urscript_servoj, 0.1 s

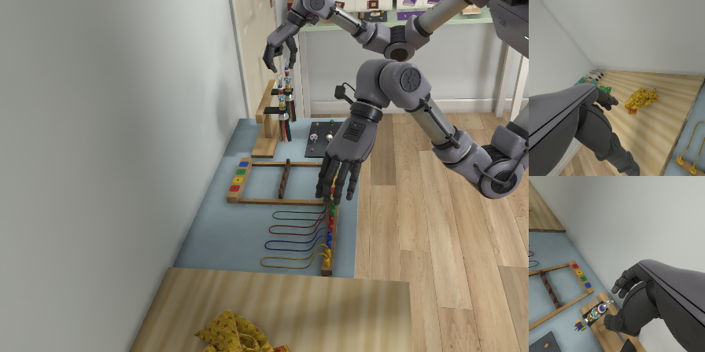R joints 33 27 95 36 -90 -4, 605 -399 316, 2 6 -100, 98 18 3, 39, tips 15 20 124, 23 74 125, 5 74 125, -11 40 66, -27 38 59. L joints 30 8 115 160 111 -146, 560 266 330, 9 0 -100, -67 -74 -6, 96, tips 15 12 123, 26 -105 124, 5 -106 125, -16 -106 122, -40 -102 103. Torso joints 599. Base. Camera 711 1066 934, 0 -82 -58, -99 8 -11
servoj([0.5828, 0.4780, 1.6633, 0.6294, -1.5682, -0.0659]) # right
rq_move(151) # right
set_thumb([0.015, 0.020, 0.124]) # right
set_index([0.023, 0.074, 0.125]) # right
set_middle([0.005, 0.074, 0.125]) # right
set_ring([-0.011, 0.040, 0.066]) # right
set_little([-0.027, 0.038, 0.059]) # right
servoj([0.5216, 0.1324, 2.0086, 2.7879, 1.9448, -2.5566]) # left
rq_move(0) # left
set_thumb([0.015, 0.012, 0.123]) # left
set_index([0.026, -0.105, 0.124]) # left
set_middle([0.005, -0.106, 0.125]) # left
set_ring([-0.016, -0.106, 0.122]) # left
set_little([-0.040, -0.102, 0.103]) # left
set_torso([0.599])
set_base([0.000, 0.000, 0.0000])

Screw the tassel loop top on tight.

servoj([0.4694, 0.5207, 1.7892, 0.5601, -1.5136, 0.2794]) # right
rq_move(150) # right
set_ring([-0.012, 0.040, 0.065]) # right
servoj([0.5216, 0.1320, 2.0085, 2.7870, 1.9443, -2.5570]) # left
